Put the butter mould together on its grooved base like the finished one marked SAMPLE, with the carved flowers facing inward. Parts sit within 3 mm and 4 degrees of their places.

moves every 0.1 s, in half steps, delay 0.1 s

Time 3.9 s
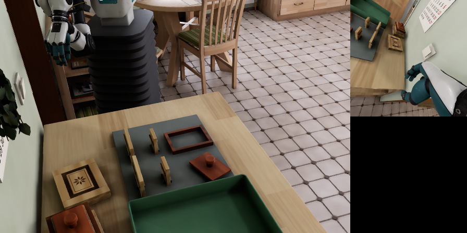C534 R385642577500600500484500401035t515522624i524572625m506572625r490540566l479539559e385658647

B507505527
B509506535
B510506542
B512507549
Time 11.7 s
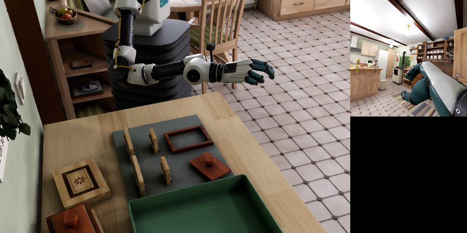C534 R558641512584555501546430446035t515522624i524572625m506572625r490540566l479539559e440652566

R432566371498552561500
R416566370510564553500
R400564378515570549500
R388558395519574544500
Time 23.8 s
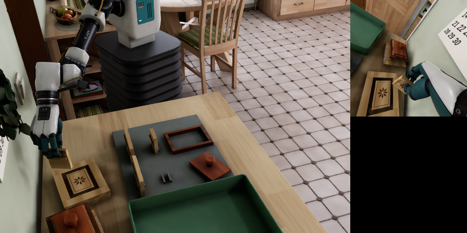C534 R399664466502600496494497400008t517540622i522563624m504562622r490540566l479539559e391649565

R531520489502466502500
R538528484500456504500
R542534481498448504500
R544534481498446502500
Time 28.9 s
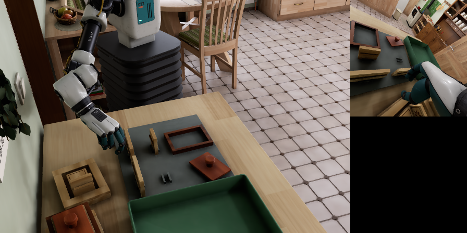C534 R439674485502600491594495466035t515522624i523572625m506572625r490540566l479539559e397655567

R586496593484434500500
R584496592480434500500
R578498588476438503500
R571500577474448503500
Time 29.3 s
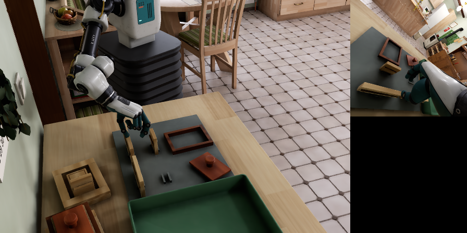C534 R454674499506598481600495504035t515522624i523572625m506572625r490540566l479539559e399660570

R557502562476458503500
R539506544482470502500
R523508530490482501500
R512506515496492500500
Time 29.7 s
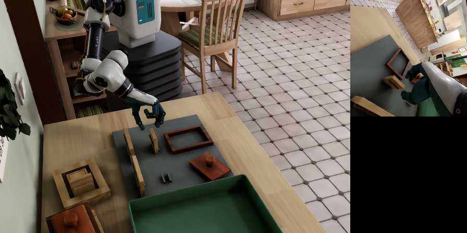C534 R464676510510594468595500531035t515522624i523572625m506572625r490540566l479539559e405668575

hold
hold
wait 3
R502498502
hold
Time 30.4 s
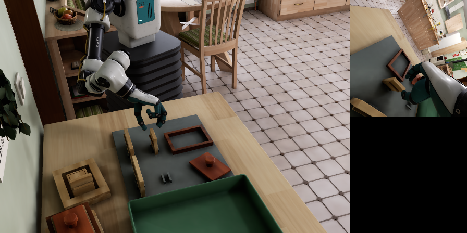C534 R465676510511594468595500532035t515522624i523572625m506572625r490540566l479539559e405668576

hold
R500496502
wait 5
R500508502
R498522504498500500500
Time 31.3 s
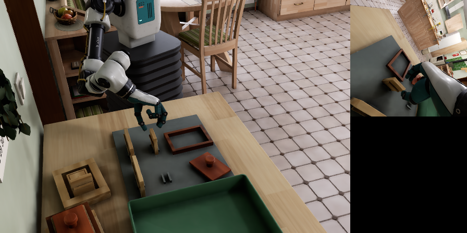C534 R465677510511594468595500532035t515522624i523572625m506572625r490540566l479539559e405668576

R498538504
R500542502
R500538502
R500526502
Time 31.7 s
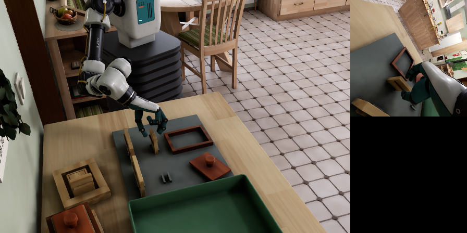C534 R465685510511594468595500532035t515522624i523572625m506572625r490540566l479539559e405671579

R500510504
hold
hold
hold
Rt500504501i499498501m498497501
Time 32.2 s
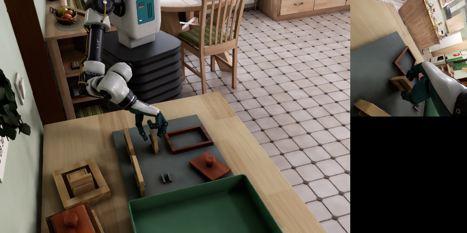C534 R465687510511594467595500532035t515522624i523572625m506572625r490540566l479539559e405672579

Rt501511498i500495499m498495498
Rt501511498i500495499m499495498
Rt501511498i500495499m499495498
Rt501510498i499495499m499495498
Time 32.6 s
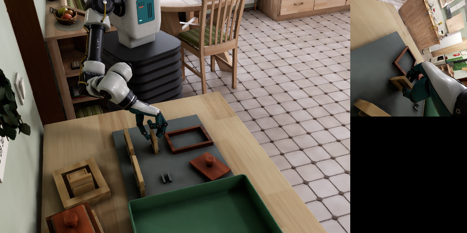C534 R465687510511594467595500532019t516533623i523567624m505566624r490540566l479539559e405672579

Rt501509498i499495498m499495498
Rt501509498i500495499m500495498
Rt501509498i500495499m500495498
Rt501510497i500495499m501495498
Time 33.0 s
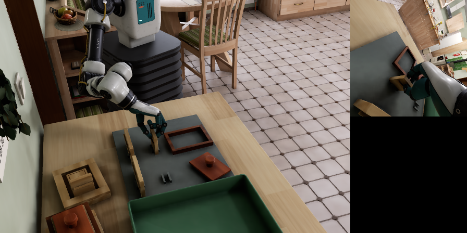C534 R465687510511594467595500532008t517539622i523563624m504562622r490540566l479539559e405672579

Rt500511496
hold
hold
R500480502
R500462502
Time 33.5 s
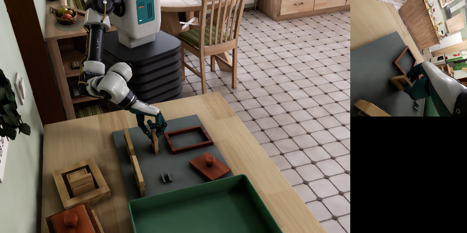C534 R465686510511594468595500532008t517540622i523563624m505562622r490540566l479539559e405672579

R492436497504508498500
R479422490510520497500
R453412477516538498500
R432416467522552498500
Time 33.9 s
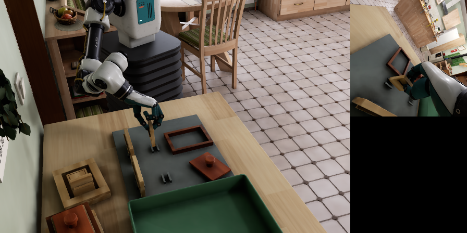C534 R462675509509595470597498524008t517540622i523563624m505562622r490540566l479539559e403668576

R409434457522562498500
R398462453518566498500
R392492451512568501500
R392516451508568503500
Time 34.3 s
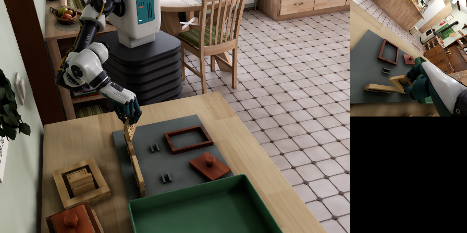C534 R441665499499598483597496476008t517540622i523563624m505562622r490540566l479539559e384656572

R396530453503568506500
R396536451499568510500
R398534451493564513500
R401530454488562515500
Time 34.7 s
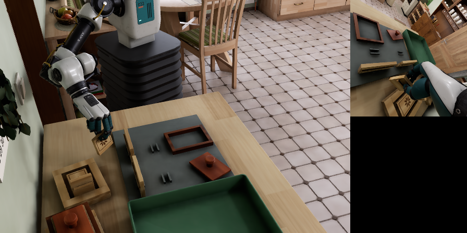C534 R420672489487598487577501436008t517540622i523563624m505562622r490540566l479539559e373653576

R412524465484554516500
R425518478481542514500
R447516490485528512500
R465514496489516509500
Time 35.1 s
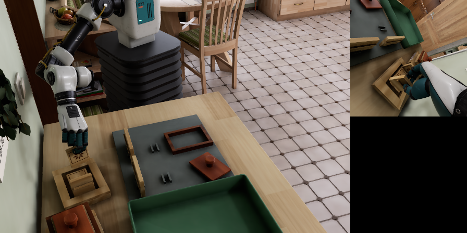C534 R405676484475595483555500417008t517540622i523563624m505562622r490540566l479539559e369653579

R486510501494508505500
hold
hold
R502496502
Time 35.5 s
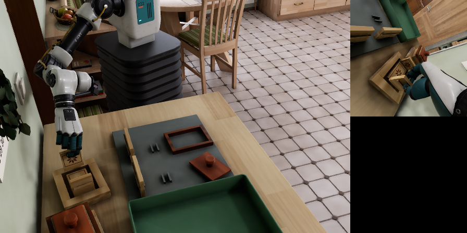C534 R402678483471594481551498414008t517540622i523563624m505562622r490540566l479539559e367654582

hold
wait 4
R500500504
R500504504
R500508504
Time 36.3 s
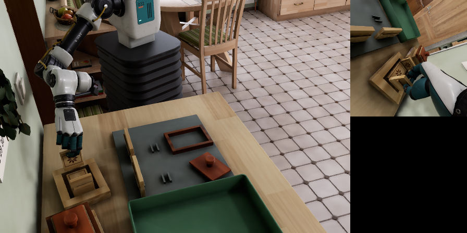C534 R402678483471594481551498414008t517540622i523563624m505562622r490540566l479539559e367654582

R500508502
R500508502
R500508502
R502510504
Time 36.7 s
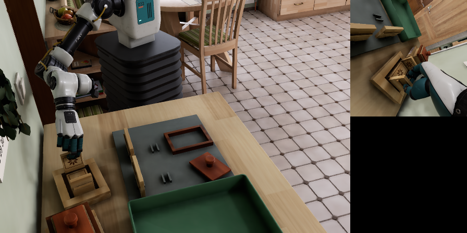C534 R402681484471594481551498414008t517540622i523563624m505562622r490540566l479539559e368655582

R502510504
R502510502
R500510502
hold
